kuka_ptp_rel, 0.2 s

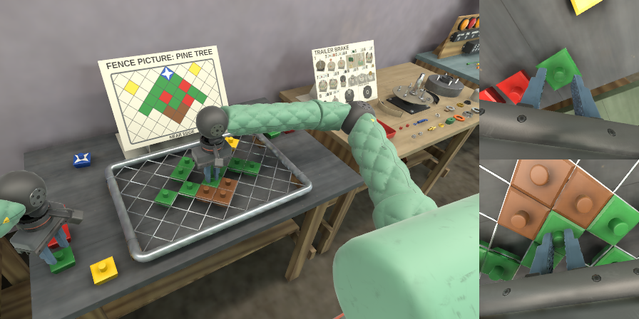R joints 91 49 -82 120 94 -97 84, 660 -172 61, 0 0 -100, 23 97 0, 16. L joints 116 55 -114 115 -78 81 -86, 695 275 55, 0 -1 -100, -61 79 0, 36. Torso joints 472. Base. Camera 142 245 710, 53 -55 -65, -67 -73 7

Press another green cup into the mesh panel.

R: PTP_REL {A1 -0.87, A2 0.03, A3 -0.46, A4 -0.01, A5 -1.01, A6 0.67, A7 -0.14}
R: GRIP(0.0)
L: PTP_REL {A1 -0.27, A2 -0.28, A3 -1.04, A4 -0.07, A5 -0.52, A6 -1.12, A7 0.00}
